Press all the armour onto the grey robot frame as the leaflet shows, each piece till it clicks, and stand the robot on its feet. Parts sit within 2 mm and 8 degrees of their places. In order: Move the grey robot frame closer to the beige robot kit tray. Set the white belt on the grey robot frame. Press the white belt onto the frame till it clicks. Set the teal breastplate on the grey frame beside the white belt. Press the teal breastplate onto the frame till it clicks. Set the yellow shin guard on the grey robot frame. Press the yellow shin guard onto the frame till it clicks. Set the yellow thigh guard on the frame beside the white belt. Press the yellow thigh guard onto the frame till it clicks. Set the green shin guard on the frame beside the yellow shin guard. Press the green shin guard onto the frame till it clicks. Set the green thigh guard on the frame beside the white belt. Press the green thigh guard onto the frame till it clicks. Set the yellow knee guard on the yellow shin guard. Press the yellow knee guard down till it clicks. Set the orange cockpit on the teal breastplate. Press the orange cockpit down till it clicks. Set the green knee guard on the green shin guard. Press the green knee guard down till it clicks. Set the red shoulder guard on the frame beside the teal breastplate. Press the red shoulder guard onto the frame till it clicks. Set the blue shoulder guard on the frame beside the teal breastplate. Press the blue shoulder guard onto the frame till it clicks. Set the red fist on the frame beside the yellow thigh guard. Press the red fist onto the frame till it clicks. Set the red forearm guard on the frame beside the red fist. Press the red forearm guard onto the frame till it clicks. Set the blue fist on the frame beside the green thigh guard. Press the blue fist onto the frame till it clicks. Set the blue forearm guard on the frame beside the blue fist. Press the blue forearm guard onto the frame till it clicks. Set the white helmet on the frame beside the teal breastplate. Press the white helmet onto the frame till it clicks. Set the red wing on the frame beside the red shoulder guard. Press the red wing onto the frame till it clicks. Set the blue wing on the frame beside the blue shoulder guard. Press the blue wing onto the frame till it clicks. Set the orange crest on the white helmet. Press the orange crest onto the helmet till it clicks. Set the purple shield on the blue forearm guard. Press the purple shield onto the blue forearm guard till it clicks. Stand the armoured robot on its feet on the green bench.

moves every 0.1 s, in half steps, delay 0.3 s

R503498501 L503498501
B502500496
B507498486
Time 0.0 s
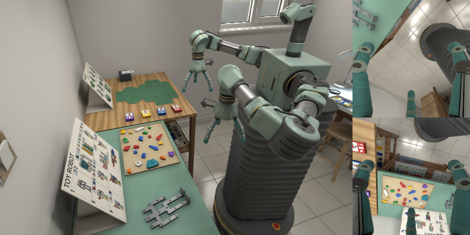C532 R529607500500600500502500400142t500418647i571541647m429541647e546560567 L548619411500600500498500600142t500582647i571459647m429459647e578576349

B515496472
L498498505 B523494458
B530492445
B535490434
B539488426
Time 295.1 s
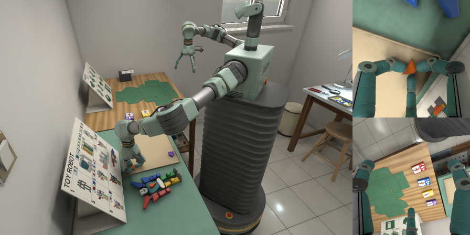C532 R520607581500600500445500416142t500418647i571541647m429541647e573561627 L447682425500600500463500407022t500519632i517490633m484491633e500590392

Lm499499500
hold
Lt500495500i497502500m503502500
Li496502500m504502500
hold
Lt500501500i499500500m501500500
Lt500499499i497502498m503501498
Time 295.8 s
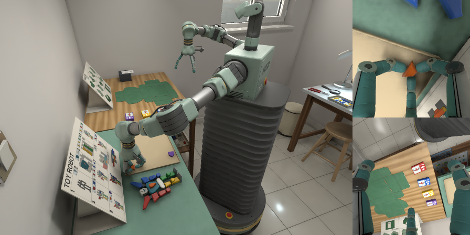C532 R520607581500600500445500416142t500418647i571541647m429541647e572561627 L447683425500600500463500407020t500517632i516491632m484491632e500590393

Lt500498498i496503497m504502497
Lt500497498
L503494501i496502498
L503488501t500497499
L503478501
L502470499m504502498
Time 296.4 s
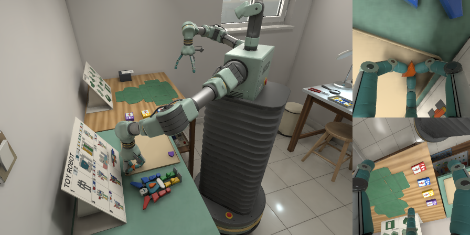C532 R520607581500600500446500416142t500418647i571541647m429541647e572561627 L447684425500600500463500407016t500516632i514492632m486492632e500590393

L502472499
hold
hold
L503496501
hold
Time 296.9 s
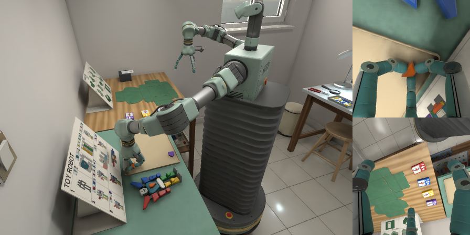C532 R520607581500600500446500416142t500418647i571541647m429541647e573561627 L447681425500600500463500407016t500515632i514492632m486492632e501589392

hold
L504490500
L504484499500502500500
L503474497500510500500
L504470494500520500500
L507466491500538500500
L509464486500554500500
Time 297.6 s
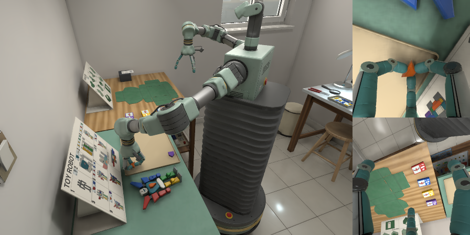C532 R520607581500600500445500416142t500418647i571541647m429541647e573561627 L447679425500600500463500407016t500515632i514492632m486492632e501588392

L514462475498568501500
L517464467498576501500
L521468462500582500500
L524474456500584500500
L525480454500590500500
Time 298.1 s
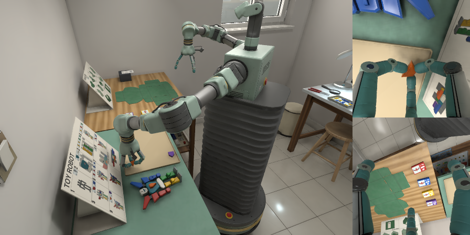C532 R520607581500600500446500416142t500418647i571541647m429541647e573561627 L448673423500600500441500419016t500515632i514492632m486492632e503585389

L524484452500594500500
L525488449500598500500
L525490449500602500500m503502499
L525492449501604502500e529480480
L525494449501604502500
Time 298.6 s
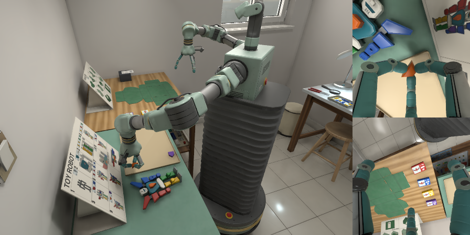C532 R520607581500600500446500416142t500418647i571541647m429541647e573561627 L451669415500600499409500459016t500515632i514492632m486492632e509579385

L525496449501604502500
L525498449499602503500
L525500449498600501500
L525504449498598501500
L523506450500594500500
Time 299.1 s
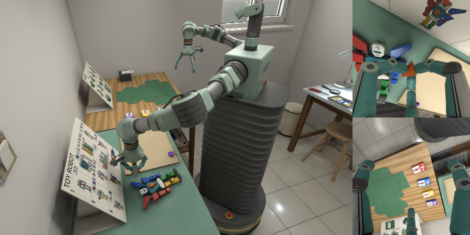C532 R520607581500600500446500416142t500418647i571541647m429541647e573561627 L456668405499600500405499533016t500515632i514492632m486492632e515574381

L524508452500590500500
L523512454501584502500
L521514460501580502500
L517518467501576502500
L513520473500568500500
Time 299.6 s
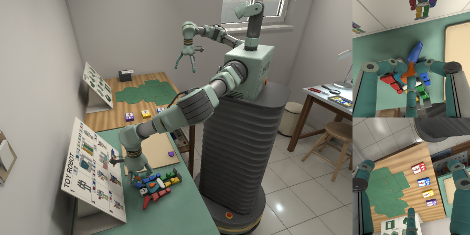C532 R520607581500600500446500416142t500418647i571541647m429541647e573561627 L461669395499600501445499583016t500515632i514492632m486492632e518570380

L510522481500550500500
L508520488
L506518493
L505512496
L504508499
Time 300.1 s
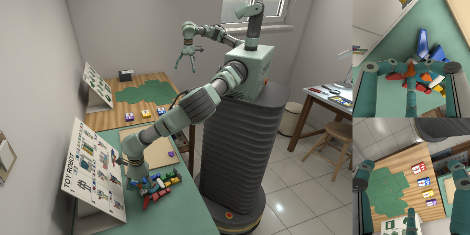C532 R520607581500600500446500416142t500418647i571541647m429541647e573561627 L464673388499600502491498600016t500515632i514492632m486492632e519570379

hold
hold
hold
hold
L504498500499502496500
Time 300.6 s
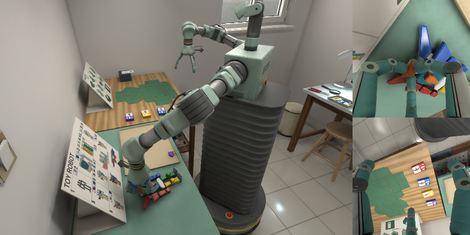C532 R520607581500600500446500416142t500418647i571541647m429541647e573561627 L464676387499600502496498600016t500515632i514492632m486492632e518571380

L504502500498502494500
L502504499498502494500
L502504499
L502504499
L503504501
L503504501
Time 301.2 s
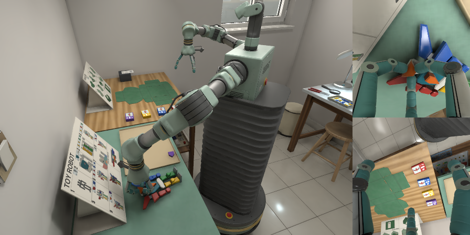C532 R520607581500600500445500416142t500418647i571541647m429541647e573561627 L464677387501600501497499600016t500515632i514492632m486492632e517572380

hold
Li497503498m504502498
hold
hold
Lt500499499i498501499m502501499
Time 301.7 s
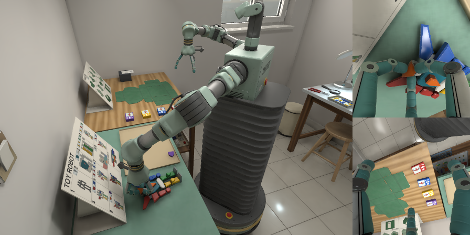C532 R520607581500600500446500416142t500418647i571541647m429541647e573561627 L464678387502600501497499600016t500515632i514492632m486492632e516573381

Lt500499500i500499500m499500500
Lt500502500i501499500m498499500
Lt500503500i502498500m497499500
Lt500504500i503498500m497498500
hold
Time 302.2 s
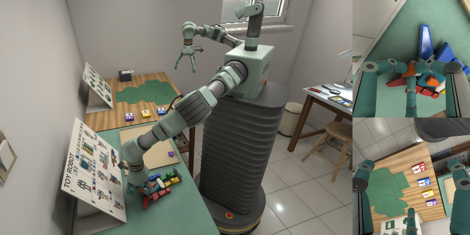C532 R520607581500600500446500416142t500418647i571541647m429541647e573561627 L464678387502600501497499600016t500516632i514492632m486492632e516573381

Lt500502500i502499500
hold
L504494499t500501500
L504488499
L503482501
L503476501
L503476501
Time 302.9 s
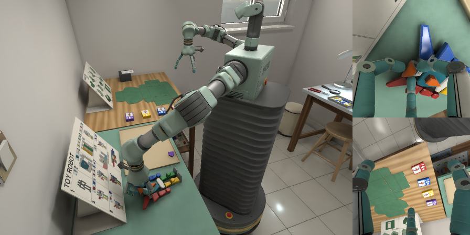C532 R520607581500600500445500416142t500418647i571541647m429541647e573561627 L464678387502600501497499600025t500520632i518489632m482490633e516573381

hold
hold
hold
hold
Lt500496500i497502500m504502500
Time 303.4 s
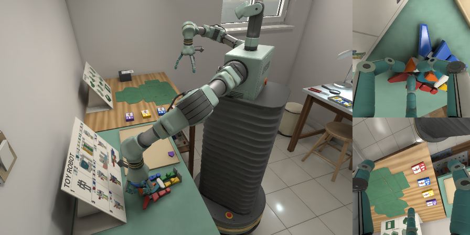C532 R520607581500600500446500416142t500418647i571541647m429541647e573561627 L464675387502600501497499600025t500521632i518489632m482490633e518571380

Lt500495500i496503500m505502500
Lm505502500
L503496501499500503500t500496500i496503500m505503500
Lt500496500i496502500m504503500
Li496502500m504503500
L504498500t500496500i496502500m505503500
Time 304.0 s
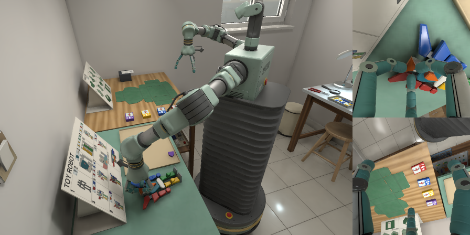C532 R520607581500600500446500416142t500418647i571541647m429541647e573561627 L464675387502600501497499600017t500516632i515492632m486492633e518571380

Lt500496500i496502500m505503500
Lt500496500i496502500m505503499
L503498501499500503500t500496500i496502500m504502499
L503502501t500496500i496503500
L503508501t500495500i496503500
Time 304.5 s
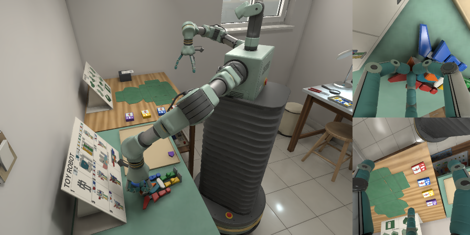C532 R520607581500600500446500416142t500418647i571541647m429541647e573561627 L464675387501600500497500600005t500511632i510494633m492496633e518571380

L504516499t500498498i496502497m504503497
L504522499t500497498m505503497
L504528500t500494496i492505494m510506494
L503532501t500487491i484509486m518510486
L503532501t500482485i477513477m524514476
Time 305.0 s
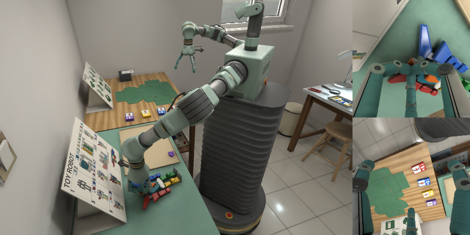C532 R520607581500600500446500416142t500418647i571541647m429541647e573561627 L464676387500600500497500600000t500508634i507496634m493496634e518571380

L503530501t500482486i477513477
L503516501
L503502501
L503488501e509502494
L503472501e516496492
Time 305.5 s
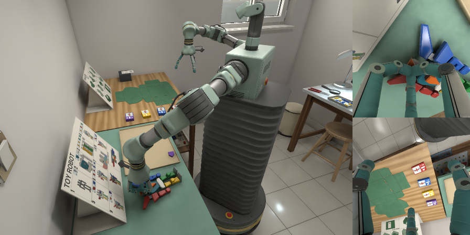C532 R521607582500600500446500416142t500418647i571541647m429541647e572561627 L464677387499600499496501600000t500506631i506497631m495497631e517572380

L503452501e520486490
L504438500m523514477
L507446502
hold
L503486501
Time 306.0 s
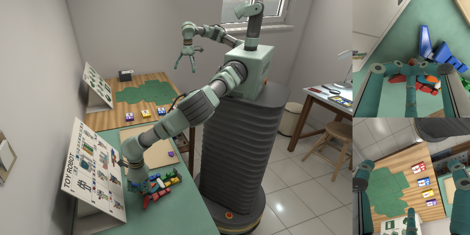C532 R520607581501600500446500416142t500418647i571541647m429541647e572561627 L464675387500600500497500600000t500506632i506497632m495497632e519571379

hold
hold
Lt500485487i479511479m521512479
L510496513500502500500t500488489i483510482m518510482
L522494539500504500500t500501496i497502493m504501493
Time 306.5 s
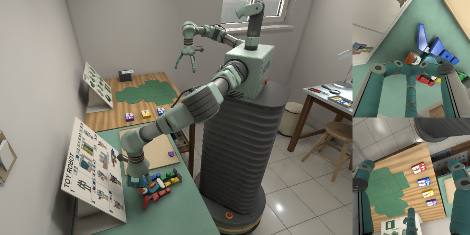C532 R520607581500600500445500416142t500418647i571541647m429541647e572560627 L464668387500600500497500600000t500506632i506497632m496497632e521568378

L537494572500506500500t500517500i513493499m486491499
L552496604500508500500t500521502i520489501m480487501
L562496626500510500500t500520504
L569496638500512500500t500510501i511493502
L571496644500512500500t500503500i504497501
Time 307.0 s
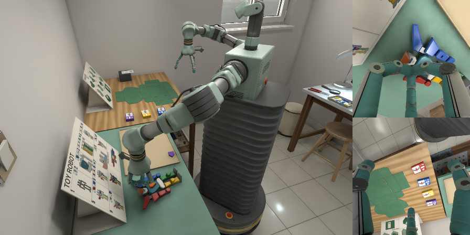C532 R520607581500600500446500416142t500418647i571541647m429541647e573560627 L466668391500600500498500600001t500510630i508497630m494496629e522567378

L572498646502512499500t500500499m499500500
L573498648502512499500
L573500648502512499500t500499500i499500500m500501500
L571508644500512500500
L567522637501510502500t500499500m501501500
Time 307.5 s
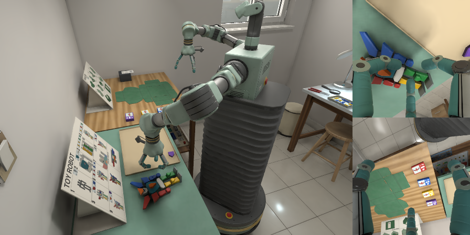C532 R520607581500600500445500416142t500418647i571541647m429541647e572560627 L478668417500600499506501600041t500529633i525487633m476485632e520567379

L555534614501508502500i499500500
L542546580
L525542548502504499500
L515528522
hold
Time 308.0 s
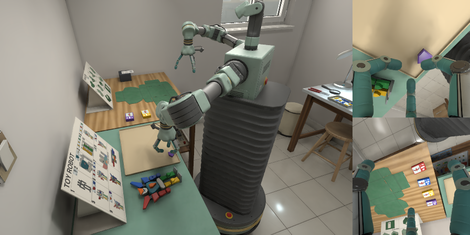C532 R520607581500600500445500416142t500418647i571541647m429541647e572560627 L491671445500600500513500599039t500528633i524487633m476486632e509579385

hold
L503498501
hold
L503500501
L502506499
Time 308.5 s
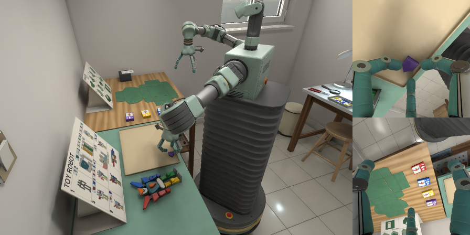C532 R520607581500600500446500416142t500418647i571541647m429541647e572560627 L494677450500600500515500599039t500528633i524487632m477486632e505586388

L504516499
L504522499
L504522499
L502518499
L500514500
L497508503
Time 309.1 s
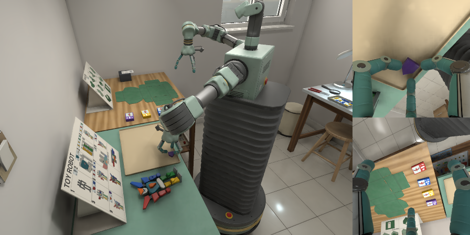C532 R520607581500600500445500416142t500418647i571541647m429541647e572560627 L494679450500600501515499599039t500528633i524487632m477486632e505587389

L490504508
L487500510
L483498511
L481496512
L483496511
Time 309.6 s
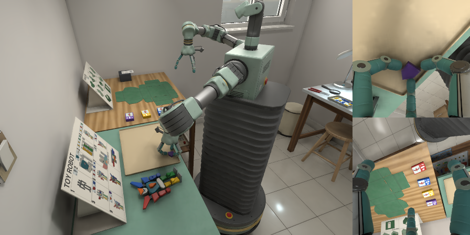C532 R520607581500600500446500416142t500418647i571541647m429541647e572560627 L493682451500600501515499599039t500528633i524487632m477486632e504589390

L488496509
hold
L501490502
L504482499
L504470499
